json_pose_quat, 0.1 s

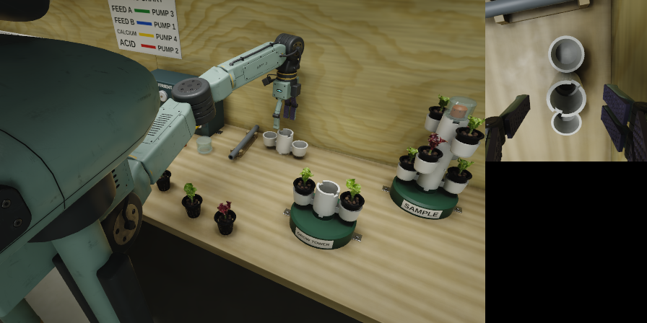R 895 -173 129, 0 0 -100, 96 -27 0, 82. Base. Camera -35 -355 606, 77 28 -57, 33 -94 -1
{"arm": {"position": [0.895, -0.173, 0.129], "rotation": [0.001, -0.796, -0.606, 0.002], "gripper": 0.082}, "base": [0.000, 0.000, 0.000]}

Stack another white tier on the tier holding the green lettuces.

{"arm": {"position": [0.895, -0.175, 0.125], "rotation": [0.001, -0.796, -0.606, 0.000]}}
